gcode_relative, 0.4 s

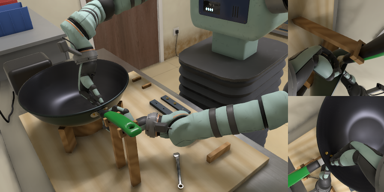R 576 -21 1017, 1 88 -47, 26 -45 -85, 0, tips 11 37 105, 18 42 105, 4 42 105. L 576 0 1003, 31 -72 62, -57 38 73, 0, tips 14 -34 89, 17 -42 90, 6 -36 55. Base. Camera 831 484 1397, -52 -65 -56, -75 66 -7

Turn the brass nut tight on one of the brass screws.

T2 G91 G1 X-0.7 Y0.4 Z1.5 A-0.8 B3.6 C-1.0 S5.2
T2 M100 (thumb) -0.6 13.1 4.3
T2 M100 (index) -2.5 -16.5 4.4
T2 M100 (middle) 0.0 0.1 6.7
